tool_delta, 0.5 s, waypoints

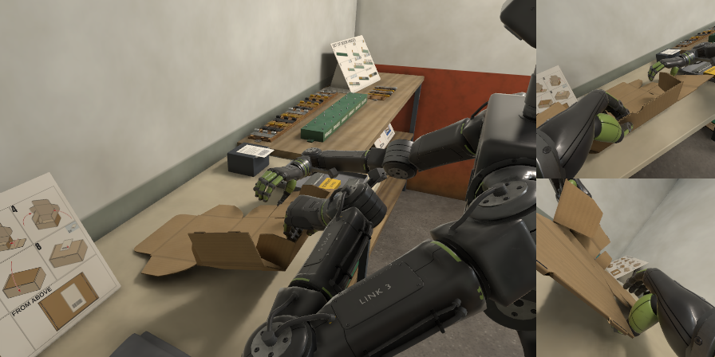R 0 588 1027, -49 69 -53, -47 -72 -51, 62, tips 15 9 124, 21 85 125, 4 86 125, -13 86 121, -28 88 109. L 77 493 737, 0 91 42, 78 26 -57, 0, tips 17 -43 123, 22 -56 125, 5 -54 125, -12 -51 121, -27 -53 109. Base. Camera 638, -1 44 90, 100 2 0

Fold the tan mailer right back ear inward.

R509534536500500500501t500500500i500500500m500500500r500500500l500500500 L500500500500500500500t501472485i499517492m500511494r501504498l500500500 B500500500
